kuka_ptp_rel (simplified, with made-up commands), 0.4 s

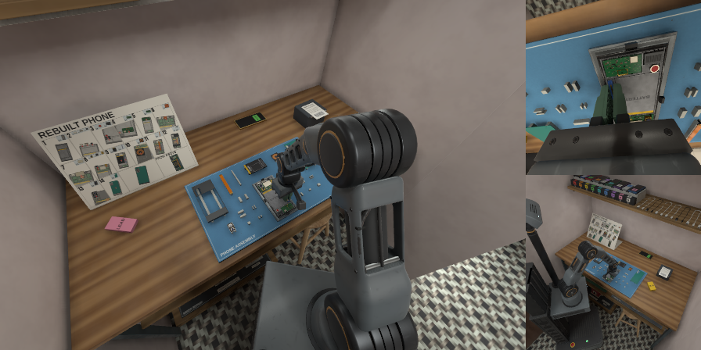R joints -24 31 116 0 32 -16, 429 164 35, 0 0 -100, -65 76 0, 5. Torso joints 526. Base. Head 10 53. Camera 13 179 696, 60 10 -80, 17 -99 0

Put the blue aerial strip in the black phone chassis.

PTP_REL {A1 -0.02, A2 -0.19, A3 0.06, A4 0.01, A5 0.03, A6 0.25}
GRIP(8.1)
